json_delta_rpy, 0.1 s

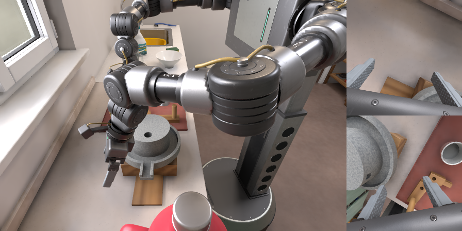R 537 -57 177, -12 26 -96, 44 -85 -29, 70. L 667 261 173, 40 0 -92, 0 -100 0, 110. Base. Camera 574 677 659, -19 -76 -62, -97 23 0

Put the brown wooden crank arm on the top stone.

{"right": {"position": {"x": -1.2, "y": -3.5, "z": -2.5}, "rotation": {"roll": -1.1, "pitch": 0.9, "yaw": -3.9}}}
